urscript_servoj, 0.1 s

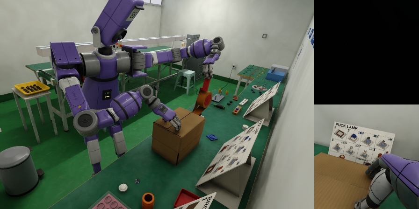R joints 74 4 -75 110 23 -81 85, 388 214 1012, -5 43 -90, 96 26 7, 72, tips 17 4 124, 21 91 126, 4 92 125, -11 92 121. L joints 114 99 -70 73 130 -105 -96, 303 541 1198, 31 -5 -95, -18 98 -11, 16, tips 14 -27 124, 21 -57 125, 4 -58 125, -12 -49 119. Torso joints 487. Base. Camera 956 -329 1522, -70 54 -46, 57 82 8
servoj([1.2899, 0.0632, -1.3152, 1.9188, 0.3974, -1.4052, 1.4812]) # right
rq_move(64) # right
set_thumb([0.017, 0.004, 0.124]) # right
set_index([0.021, 0.091, 0.126]) # right
set_middle([0.004, 0.092, 0.125]) # right
set_ring([-0.011, 0.092, 0.121]) # right
servoj([1.9891, 1.7362, -1.2284, 1.2740, 2.2678, -1.8355, -1.6680]) # left
rq_move(212) # left
set_thumb([0.014, -0.027, 0.124]) # left
set_index([0.021, -0.057, 0.125]) # left
set_middle([0.004, -0.058, 0.125]) # left
set_ring([-0.012, -0.049, 0.119]) # left
set_torso([0.487])
set_base([0.000, 0.000, 0.0000])

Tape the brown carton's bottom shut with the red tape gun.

servoj([1.2819, 0.0652, -1.3186, 1.9084, 0.4030, -1.3960, 1.4797]) # right
rq_move(62) # right
set_thumb([0.015, 0.003, 0.124]) # right
set_middle([0.004, 0.091, 0.125]) # right
set_ring([-0.012, 0.092, 0.121]) # right
servoj([1.9904, 1.7325, -1.2231, 1.2714, 2.2637, -1.8399, -1.6640]) # left
rq_move(252) # left
set_thumb([0.014, -0.059, 0.112]) # left
set_index([0.020, -0.043, 0.120]) # left
set_middle([0.005, -0.044, 0.118]) # left
set_base([0.000, 0.000, -0.0001])
